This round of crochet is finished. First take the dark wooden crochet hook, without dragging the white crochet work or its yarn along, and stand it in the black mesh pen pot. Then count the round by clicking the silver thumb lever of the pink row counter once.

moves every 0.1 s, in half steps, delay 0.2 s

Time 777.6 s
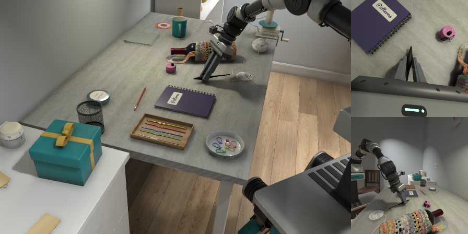C536 R534673564458590486469500595018e600568504

R402428422494502523500
R398434416493502525500
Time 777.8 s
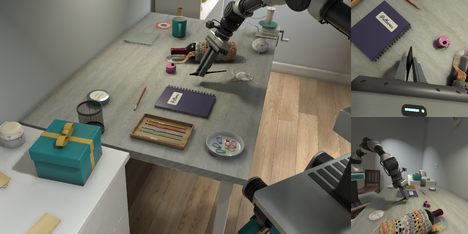C536 R527666559454587485470500595018e599563501

R395434413493502527500
R395436413491504526500
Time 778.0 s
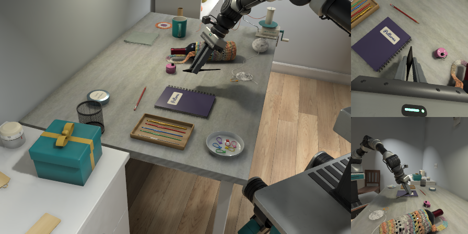C536 R521662554449585484470500595018e598558499

R396436415491504525500
R394438415492504523500
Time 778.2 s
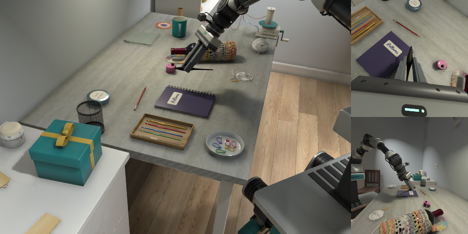C536 R510655544441579483471499596018e597555496

R395442413494504523500
R395444413495506521500
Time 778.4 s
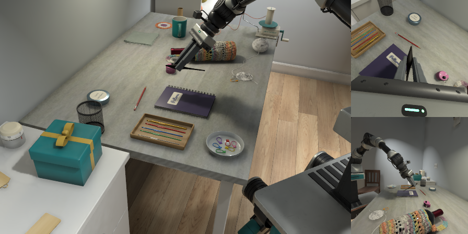C536 R503651539437575482472500596018e596552493

R395450413495508521500
R392450414495508520500
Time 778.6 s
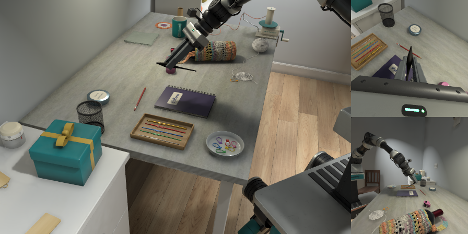C536 R494646532432571482474500596018e595550491

R393456412496508518500
R391458411497510516500
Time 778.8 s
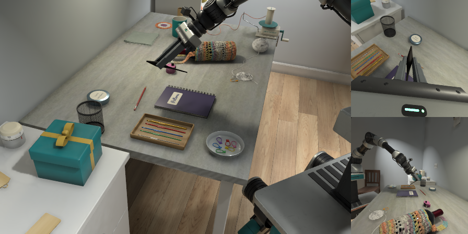C536 R483641522426565482476500597018e594548488

R391460411497512514500
R391464411497514514500
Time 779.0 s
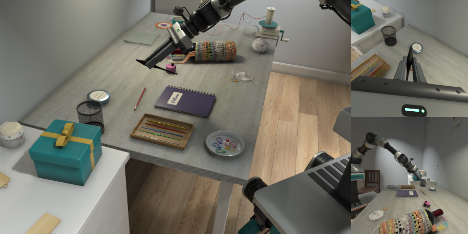C536 R476638517424562483478500598018e591548485

R392466414498514512500
R394468415498514512500
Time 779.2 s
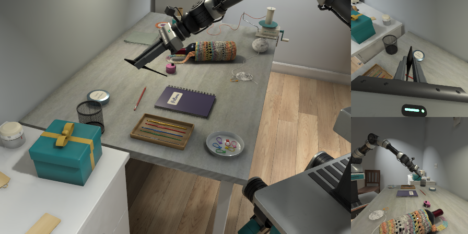C536 R467635509421559485482500598018e588548481

R396470415499512510500
R413474427499510510500
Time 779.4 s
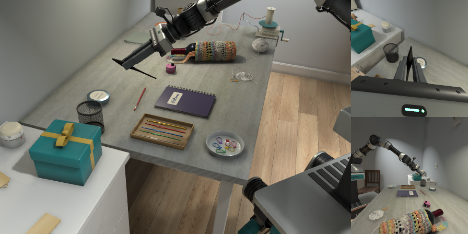C536 R458632502418556488486500599018e585549477

R432480445499508508500
R460486469
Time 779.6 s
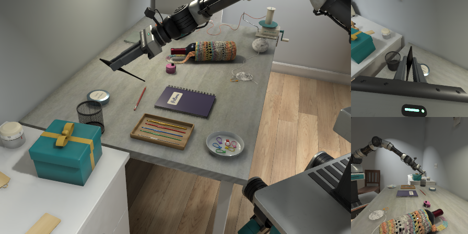C536 R449630495416554491489500599018e581551473

hold
hold
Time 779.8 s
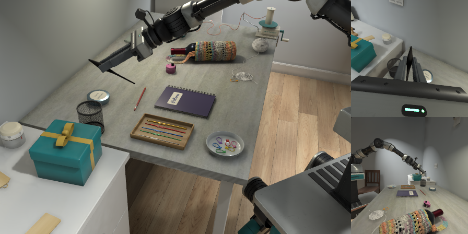C536 R444628490415552493491500600018e579553471

hold
hold
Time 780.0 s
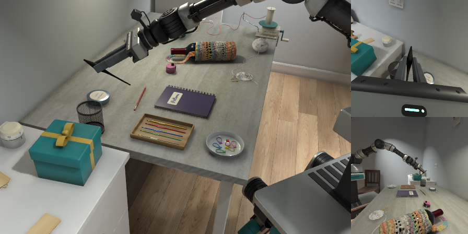C536 R442628489415552493492500600018e578553470

R490500492499500510500e511514536
R482496485498500518500e521532567
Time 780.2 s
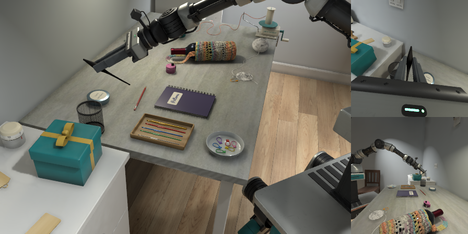C536 R442628489415552493492500600018e579553471

R477494481498500525500e524548583
R477490481498500525500e518546563
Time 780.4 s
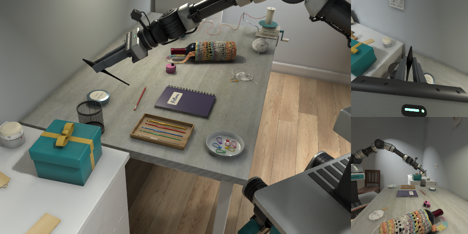C536 R441628488412548493492500600018e580555475

R477490481498500525500e503534528
R477492481498500523500
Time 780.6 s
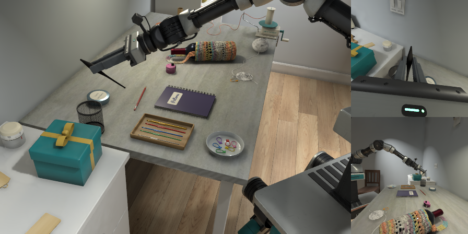C536 R439627487409541493492500600018e582559481

R471492479498500529500
R461488472499500540500
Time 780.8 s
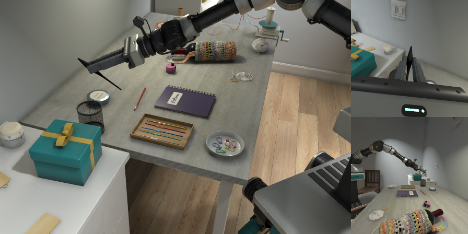C536 R436626484406534492492501600018e581561482

R449486463498500548500
R440488454498502548500
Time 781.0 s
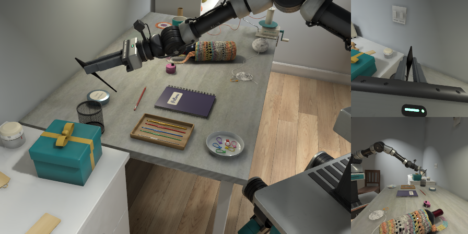C536 R433625482403523491491500600018e578563479

R444504453497502539500
R462534463
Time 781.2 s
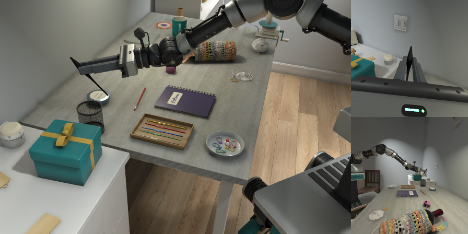C536 R428624478401509492492500600018e574570477

R484562478
R501580492
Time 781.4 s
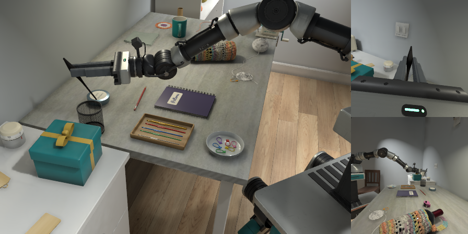C536 R425627475400503492492500600018e571578474

R510588497
R513590500
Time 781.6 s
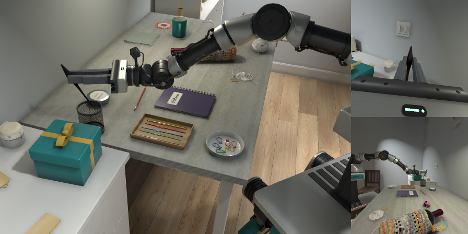C536 R425632474400502492492500600018e569583473

R513584500
R510570501
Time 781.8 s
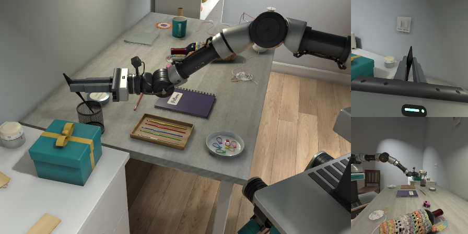C536 R426640474400502492492500600018e569589473

R506554500
R504540499
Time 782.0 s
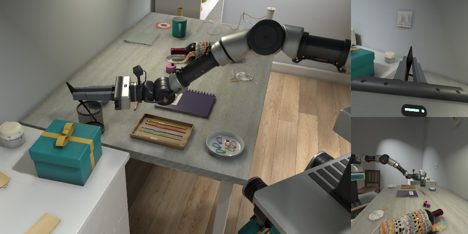C536 R427646474400502492492500600018e569594472

R504528499
hold
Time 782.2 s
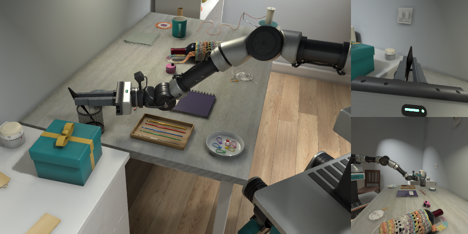C536 R427650474400502492492500600018e569597472

R502506501500500500517
hold
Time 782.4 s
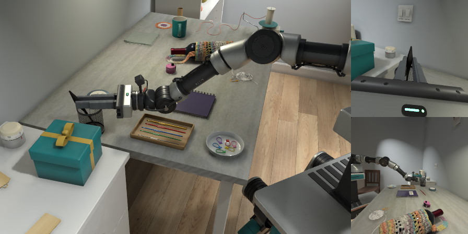C536 R427652474400502492492500600018e569598472

hold
hold
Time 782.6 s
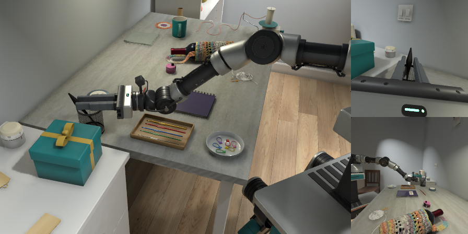C536 R427652474400502492492500600035e569598472

hold
hold
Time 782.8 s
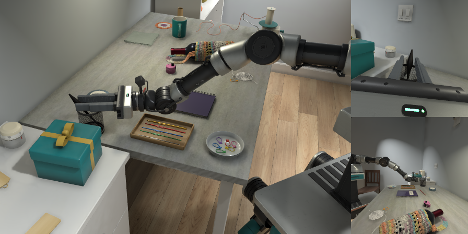C536 R427652474400502492492500600035e569598472

R529490502500500500509
R558482510500500500514
R584476531496504492500
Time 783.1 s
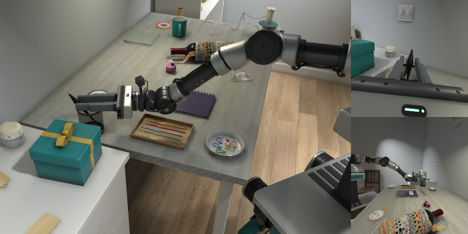C536 R427652474400502492492500600037e569597472

R592482557491506482500
R588490588485510471500
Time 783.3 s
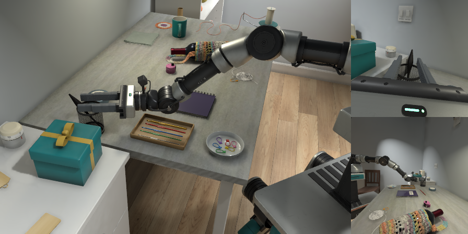C536 R433650475400502492492500600049e571589477

R582500613480512461500
R575506625477516456500
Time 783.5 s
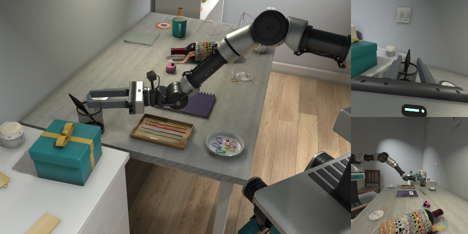C536 R442649482401509495495505600049e575580482

R573508631476516454500
R574508629475518455500
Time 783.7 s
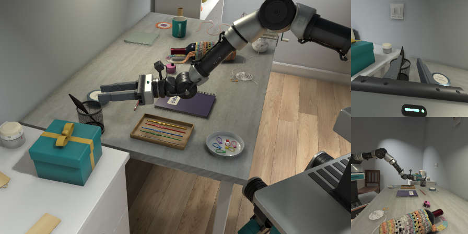C536 R447649489402518497499510600049e580572487

R575510632475520457500e574462562
R574510634475526462500e573480563
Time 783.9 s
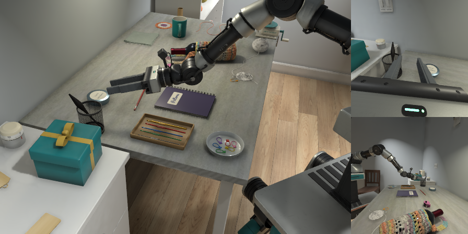C536 R453649500405531500505516598049e586566491

R576512636478532465500e571494563
R576512636481538470500e556494545
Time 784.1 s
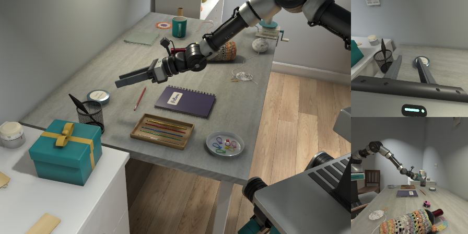C536 R459650511409542503514523596049e592564496

R574516634481542474503e535488523
R574520634484548480500
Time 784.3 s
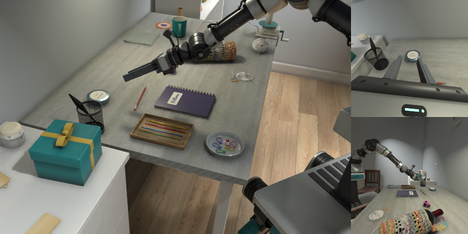C536 R466651523415551508525527593049e598564501

R574524634485554482500
R574524636489560488500
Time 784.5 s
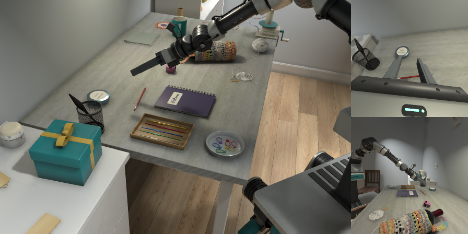C536 R474653537422559518542530586052e599562502

R574522636493564491500
R572522633496566494500
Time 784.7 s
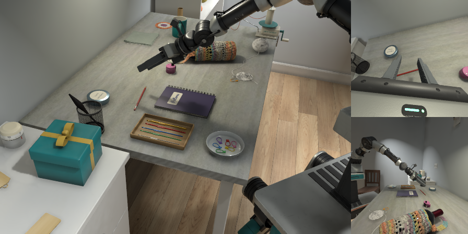C536 R480656548428564528557531576052e596560498

R569518630497568497500
R568520627498570499503
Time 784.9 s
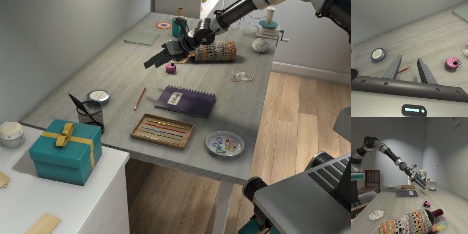C536 R485658557434566536567531567052e591559493

R566520622500570500500e438556453
R564518615503566499500e458566481
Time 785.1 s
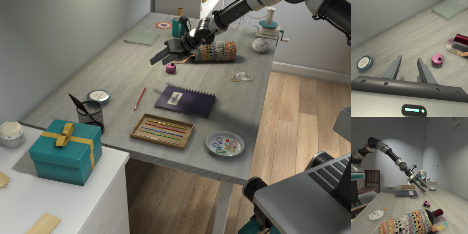C536 R493660570445567550582532548053e585561487

R561516606503562499500e475572504
R552514588503550499500e487566514
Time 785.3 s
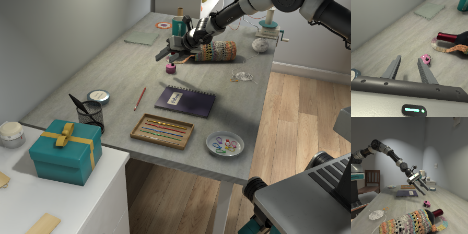C536 R496661577453568556588532536055e581566485

R537512559500536500500e492554512
R520508533e496532505
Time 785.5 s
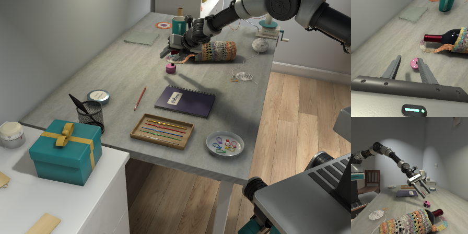C536 R502663586464567565593531519055e580572487

Re497516501
hold
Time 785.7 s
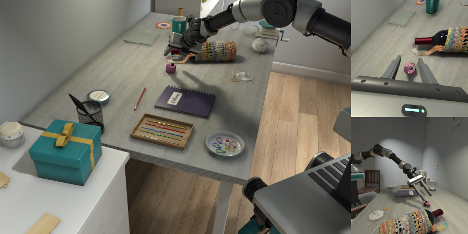C536 R505664591471568568594531510055e580575488

hold
hold
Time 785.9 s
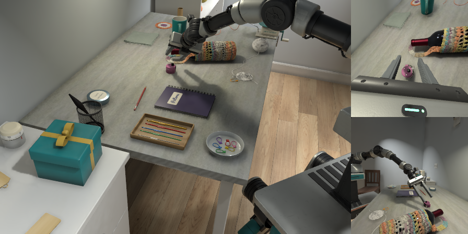C536 R505664592472567568595531508055e580576488

hold
R498518506500506500500
R495534509500510500497
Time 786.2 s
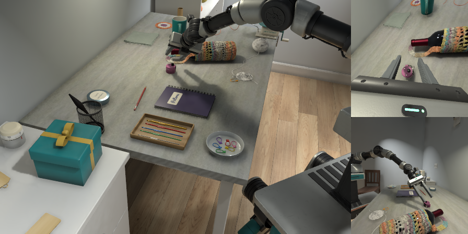C536 R505664592472567568595531509055e580576487

R490548509500510500500
R487548508e500568513
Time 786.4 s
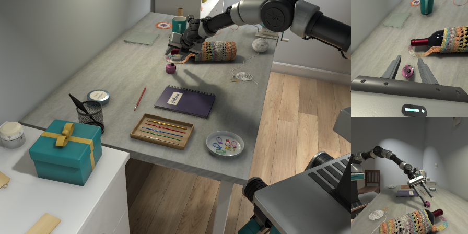C536 R505666593474568569595531506052e579579488

R486544504e503562516
R487540502500502500495
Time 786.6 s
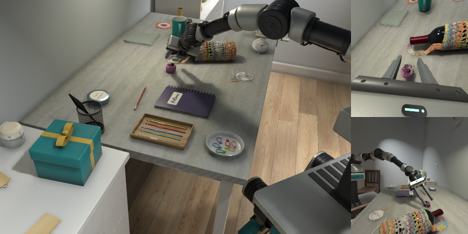C536 R504671593475568569595531504052e579585489

R489528501
R496516501502500501495
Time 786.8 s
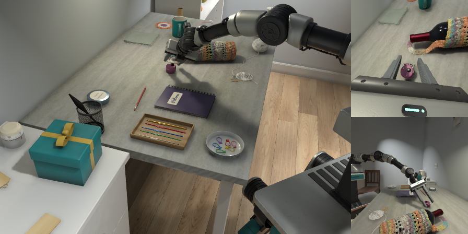C536 R502675594476568570595531503047e580590490

hold
R500504500500500500497
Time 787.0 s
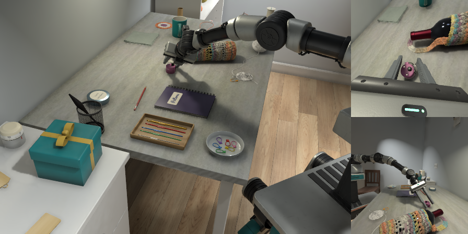C536 R502676594476567570595531503042e580593490

hold
R500502500500500500495
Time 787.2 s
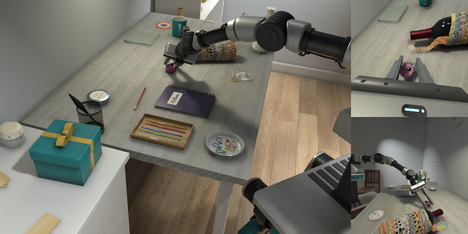C536 R502676594475567570595531504039e579593490

R500500500500500500494
R500502500
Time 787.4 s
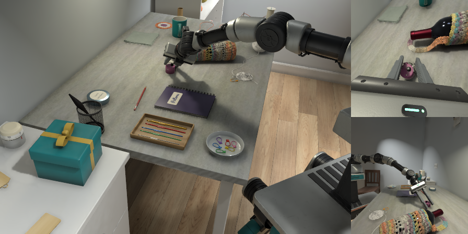C536 R502676594476567570595531503036e580593490

R500502500
hold
